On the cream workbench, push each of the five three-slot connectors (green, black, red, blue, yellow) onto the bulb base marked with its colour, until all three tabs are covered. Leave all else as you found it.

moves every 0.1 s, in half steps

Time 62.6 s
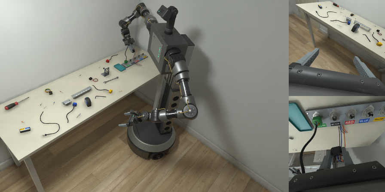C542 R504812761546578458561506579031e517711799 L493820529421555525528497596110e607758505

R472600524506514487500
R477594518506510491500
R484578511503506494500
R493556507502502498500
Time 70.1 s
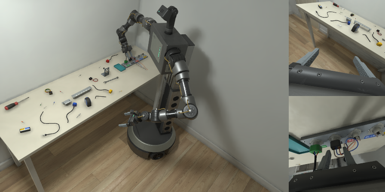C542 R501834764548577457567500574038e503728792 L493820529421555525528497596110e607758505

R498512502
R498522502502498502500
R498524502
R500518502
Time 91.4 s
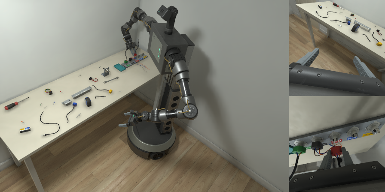C542 R511831777547577458567499574031e510722796 L493820529421555525528497596110e607758505

R502520500
hold
R500502500
hold
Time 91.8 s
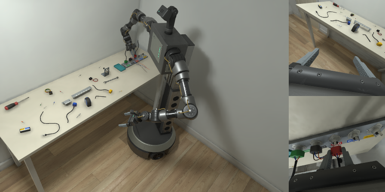C542 R512834777549576458567498574031e509725795 L493820529421555525528497596110e607758505

hold
hold
R498502502
R498504502498500500500
R500506500
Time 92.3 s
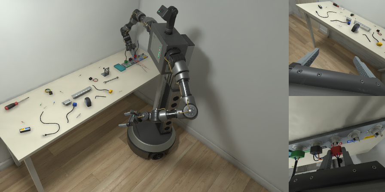C542 R511834777548576457567499574031e509726795 L493820529421555525528497596110e607758505

R500506500
R500506500
R500504500
R500504500
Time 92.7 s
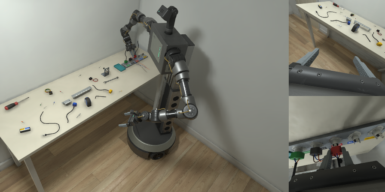C542 R511835777549576457567499574031e508727795 L493820529421555525528497596110e607758505

R500506500
R500508500
R500508500
hold
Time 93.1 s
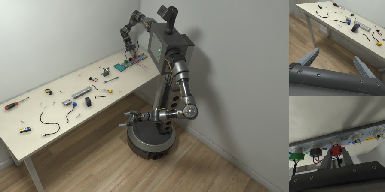C542 R511836777549576457567499574031e508728794 L493820528421555525528497596110e607758505

R500506500
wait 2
R500512500
R498518502
R498522502
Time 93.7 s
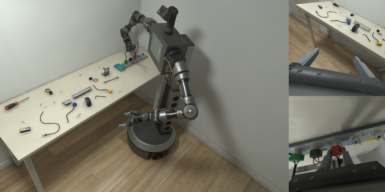C542 R511837777549576457567499574031e508730794 L493820528421555525528497596110e607758505

R498522502
R498512502
R498504502502500502510
R498502502502500502506
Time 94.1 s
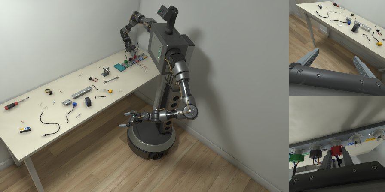C542 R511837777549576457567499574031e508730794 L493820528421555525528496596110e607759505

hold
hold
R502496498500500500500
R503484496500500502500
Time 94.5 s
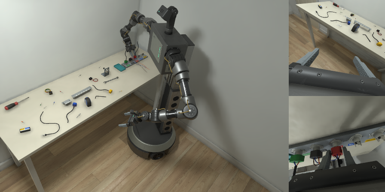C542 R511837778549576457567499574037e508729794 L493820529421555525528497596110e607758505

R505474497
R505472497499500504500
R505476495
R502486498
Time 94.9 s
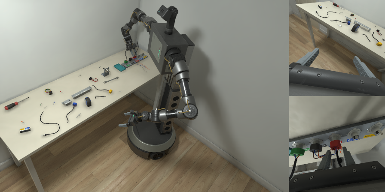C542 R512832777547577457567500574037e510723796 L493820529421555525528497596110e607758505

R500494500
hold
hold
R500500500500500500486
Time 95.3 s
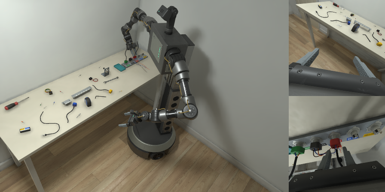C542 R512831777547577457567500574037e510722796 L493820529421555525528497596110e607758505

hold
hold
hold
R500502500
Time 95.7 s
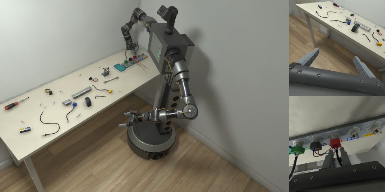C542 R512831777547577457567500574023e510722796 L493820529421555525528497596110e607758505

R500508500
R502514500
R502516500
R500518500
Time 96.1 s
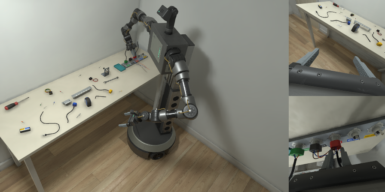C542 R512833777547577457567500574023e510724796 L493820529421555525528497596110e607758505

R500524500
R500532502
R498536502
R498538502
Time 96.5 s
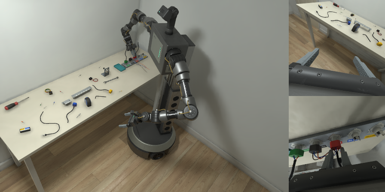C542 R512834776548576457567500574023e509726795 L494820528420555525528496596110e607758505

R498536502
R500536500
R500538500
R500536502
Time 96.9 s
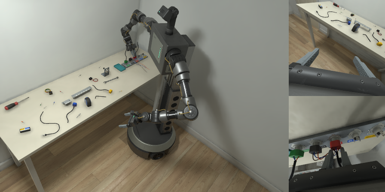C542 R512834777548576456567500574023e509727795 L494820528420555525528496596110e607759505

R497506508498500500500 L497496508
hold
hold
hold
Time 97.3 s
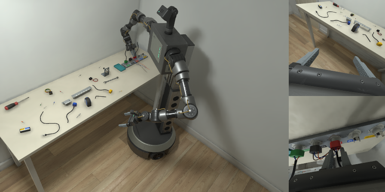C542 R512834777549575455568501574022e509727795 L493820529421555525528497596110e607758505

hold
hold
R499506504502500500515
hold
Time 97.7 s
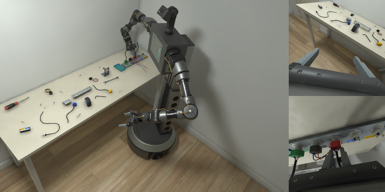C542 R512834777548575455568500574022e509727795 L493820528421555525528497596110e607758505

hold
hold
R498506500
hold
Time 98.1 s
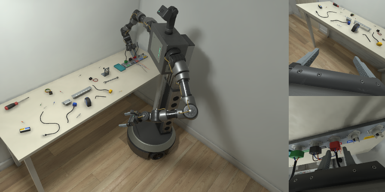C542 R512834778548576456568500574037e509727795 L494820529421555525528497596110e607758505

R498502500
R498510500502500502500
R498520502504500503500
R500522502504498503500
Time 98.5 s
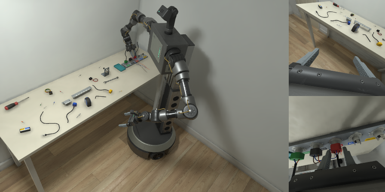C542 R512837778548577457568500574037e509728795 L493820528421555525528497596110e607758505

R498520502504498503500
R498512502
hold
hold
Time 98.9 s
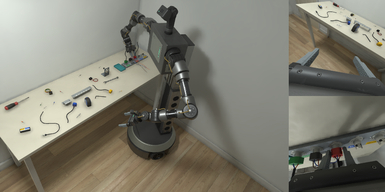C542 R511840778547578458567499574037e508730794 L493820529421555525528497596110e607758505

R500500500500500500463
hold
hold
hold
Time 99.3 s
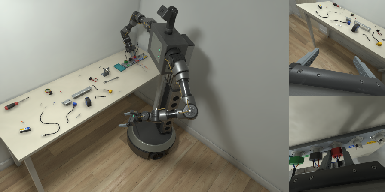C542 R511840778547578458567500574031e508730794 L493820529421555525528497596110e607758505

hold
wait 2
R502498500
R502496500
hold
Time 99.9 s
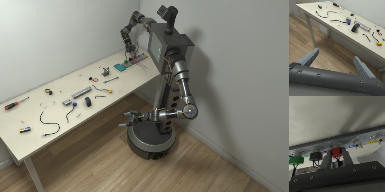C542 R511840778547578458567500574031e508729794 L493820529421555525528497596110e607758505

hold
hold
R500500502502500500523
R497506504
hold
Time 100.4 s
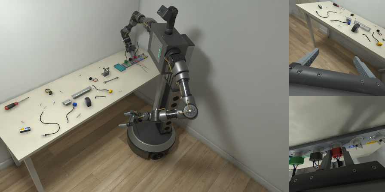C542 R511840778547578459567499574040e508730794 L493820528421555525528497596110e607758505

R497506504502500500500
hold
hold
hold
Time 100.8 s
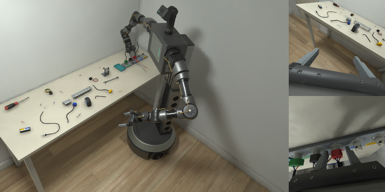C542 R511841778547578459567499574054e508730794 L493820529421555525528497596110e607758505

hold
R495492503500500502472
R488482510
R477466516
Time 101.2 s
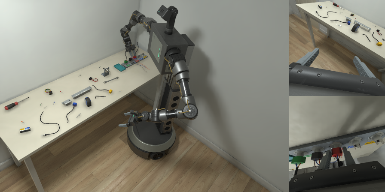C542 R509838780546579459567500574032e508729794 L493820529421555525528497596110e607758505

R465458514502500502500
R443454499508498514500
R426464471514496523500
R419474450517496529500
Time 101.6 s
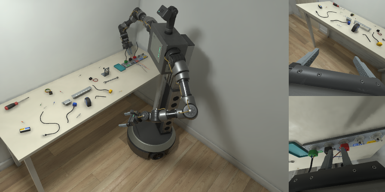C542 R497830777538586466565501576026e509722796 L493820529421555525528497596110e607758505

R417478441517496531500
R417478437517496531500
R420478434515496531500
R423480430515494531500
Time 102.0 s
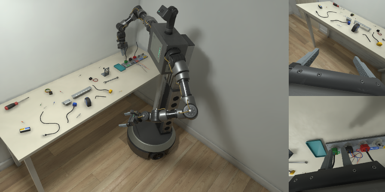C542 R479826764518596478562506578026e510717796 L493820529421555525528497596110e607758505

R425480426515494529500
R426480423513494529500
R430480423511494528500
R432480422512494526500
